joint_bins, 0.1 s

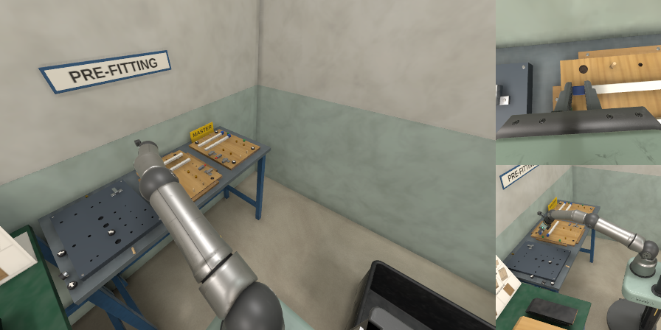R joints 5 69 -23 43 44 39 145, 868 -161 34, 59 1 -81, 1 -100 0, 21. Torso joints 472. Base. Camera -14 84 675, 49 -60 -63, -78 -63 0

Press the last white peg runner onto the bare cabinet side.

128 130 126 124 127 132 131 1 128 128 128 128
